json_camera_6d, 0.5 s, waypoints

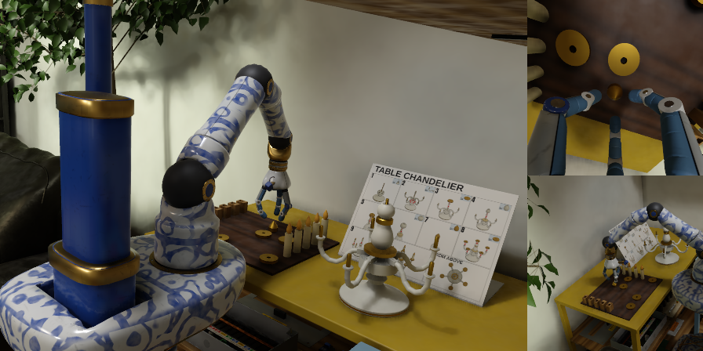R 34 124 1605, -7 97 25, -68 -23 70, 45, tips 0 -31 146, 27 15 147, -26 15 146. Base. Camera 582, 7 -97 -25
{"arm": {"position": [0.034, 0.124, 1.605], "rotation": [-0.730, 0.117, -0.673, -0.679, -0.228, 0.697], "gripper": 0.045, "thumb": [0.000, -0.031, 0.146], "index": [0.027, 0.015, 0.147], "middle": [-0.026, 0.015, 0.146]}, "base": [0.000, 0.000, 0.000]}

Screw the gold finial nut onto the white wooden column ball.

{"arm": {"position": [0.032, 0.168, 1.616], "rotation": [-0.730, 0.118, -0.673, -0.679, -0.229, 0.697], "gripper": 0.046, "thumb": [0.000, -0.031, 0.146], "index": [0.027, 0.015, 0.147], "middle": [-0.027, 0.015, 0.147]}, "base": [0.000, 0.000, 0.000]}
